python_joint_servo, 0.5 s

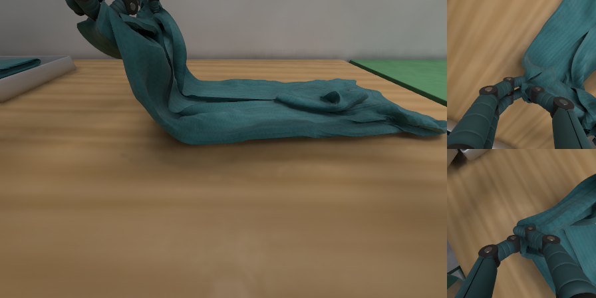R joints 94 20 -48 108 69 -98 124, 396 133 163, 14 36 -92, 89 -45 -5, 0, tips 0 2 142, 12 -5 143, -12 16 145. L joints 105 50 -64 76 -88 95 -98, 596 138 164, 4 -7 -100, -84 -54 1, 0, tips 0 12 145, 12 -1 146, -12 -2 146. Torso joints 422. Base. Head 0 42. Camera 185 0 161, 74 0 -67, 0 -100 0
right.servo_j([1.636, 0.348, -0.830, 1.892, 1.196, -1.713, 2.170])
right.gripper.move(0.000)
right.move_thumb(0.000, 0.002, 0.142)
right.move_index(0.012, -0.005, 0.143)
right.move_middle(-0.012, 0.016, 0.145)
left.servo_j([1.840, 0.879, -1.125, 1.323, -1.535, 1.652, -1.715])
left.gripper.move(0.000)
left.move_thumb(0.000, 0.012, 0.145)
left.move_index(0.012, -0.001, 0.146)
left.move_middle(-0.012, -0.002, 0.146)
torso.move(0.422)
base.move(0.000, 0.000, 0.000)
head.move(0.002, 0.732)

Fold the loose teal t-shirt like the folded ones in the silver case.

right.servo_j([1.675, 0.446, -0.795, 1.966, 1.291, -1.724, 2.466])
right.move_thumb(0.000, 0.024, 0.126)
right.move_index(0.012, -0.021, 0.133)
right.move_middle(-0.012, -0.006, 0.136)
left.servo_j([1.889, 0.834, -1.103, 1.286, -1.502, 1.663, -1.361])
left.move_thumb(0.000, -0.017, 0.127)
left.move_index(0.012, 0.021, 0.133)
left.move_middle(-0.012, 0.020, 0.133)
